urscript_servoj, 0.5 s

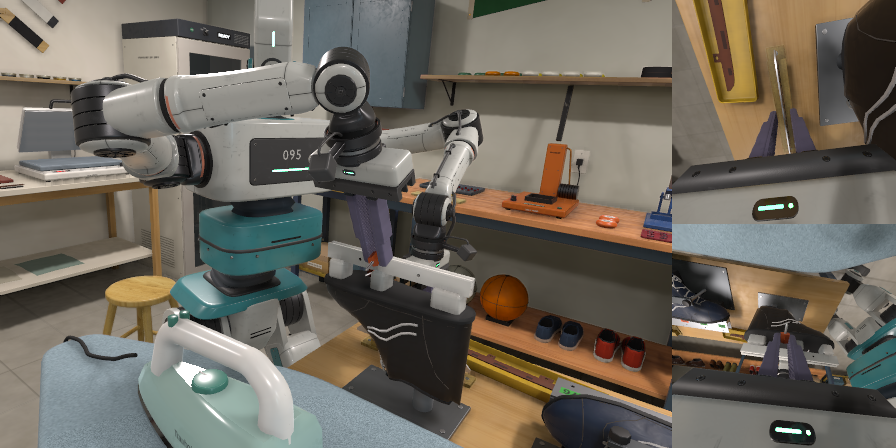R joints 110 35 -95 75 -53 88 -60, 513 -113 309, -9 42 -90, -98 -21 -1, 14. L joints 109 27 -125 105 101 -62 82, 431 128 72, 0 1 -100, 21 -98 -1, 24. Torso joints 326. Base. Camera 930 -586 517, -71 66 -26, 67 74 5
servoj([1.9264, 0.6023, -1.6569, 1.3065, -0.9325, 1.5305, -1.0425]) # right
rq_move(227) # right
servoj([1.8959, 0.4798, -2.1737, 1.8376, 1.7553, -1.0800, 1.4343]) # left
rq_move(207) # left
set_torso([0.326])
set_base([0.000, 0.000, 0.0000])

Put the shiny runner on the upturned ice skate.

servoj([1.9260, 0.6019, -1.6569, 1.3053, -0.9322, 1.5311, -1.0428]) # right
rq_move(255) # right
servoj([1.8558, 0.4759, -2.2075, 1.8946, 1.6566, -1.0155, 1.5277]) # left
rq_move(219) # left
set_base([0.000, 0.000, 0.0003])
